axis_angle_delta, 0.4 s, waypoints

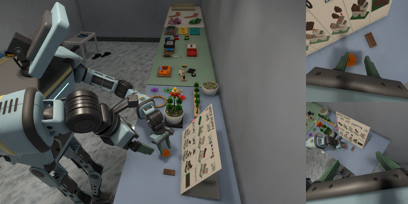R 530 -245 1318, 40 41 -82, 71 -70 0, 110. L 585 64 865, 30 -22 -93, -63 -78 -2, 47. Base. Camera 645 -604 1753, -14 76 -63, 99 15 -3

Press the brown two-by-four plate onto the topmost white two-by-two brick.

right position: 0.0 0.0 0.0
left position: 2.6 -6.5 -2.6; rotation: -0.16 -0.35 0.92 28.1; gripper: 4.7
base: 0.0 0.0 0.0
